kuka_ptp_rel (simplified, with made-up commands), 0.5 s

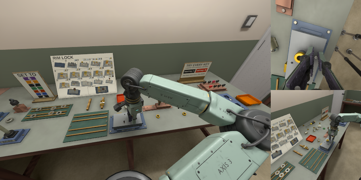R joints 78 100 -70 133 -68 97 -47, 544 -52 55, 0 0 -100, -97 -26 0, 10. Torso joints 548. Base. Camera 241 -14 490, 78 -13 -61, -16 -99 0

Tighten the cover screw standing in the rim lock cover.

PTP_REL {A1 3.38, A2 8.81, A3 -2.73, A4 1.12, A5 3.90, A6 -8.43, A7 59.92}
GRIP(5.0)
